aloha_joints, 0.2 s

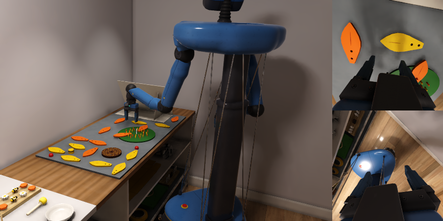R joints 0 -32 128 0 -96 0, 240 -215 768, 0 0 -100, 0 -100 0, 94. L joints 25 14 91 0 -106 -74, 482 399 804, 0 0 -100, -76 -65 0, 70. Torso joints 657. Base. Camera -1365 993 1527, 86 -40 -32, -41 -91 4
[0.428, 0.252, 1.587, 0.001, -1.842, -1.291, 0.75, -0.005, -0.557, 2.237, 0.000, -1.679, 0.004, 1.00, 0.657, 0.000, 0.000, 0.000]

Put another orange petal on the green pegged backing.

[0.431, 0.405, 1.359, 0.003, -1.760, -1.310, 0.75, -0.005, -0.557, 2.237, 0.000, -1.679, 0.004, 1.00, 0.657, 0.000, 0.000, 0.000]
